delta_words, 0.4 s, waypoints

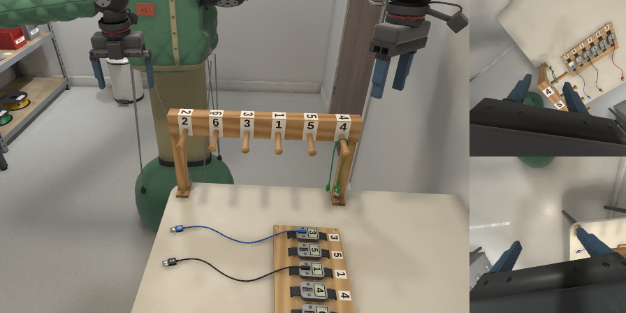R -272 382 826, 0 100 0, 100 0 4, 110. L 298 310 643, -1 100 -9, -80 -6 -60, 63. Camera 1419, 0 60 80, 100 1 0

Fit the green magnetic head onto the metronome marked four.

R near 1 L right 2 down 50 near 75 tipaway 8 ccw 1 tipleft 6 close 23
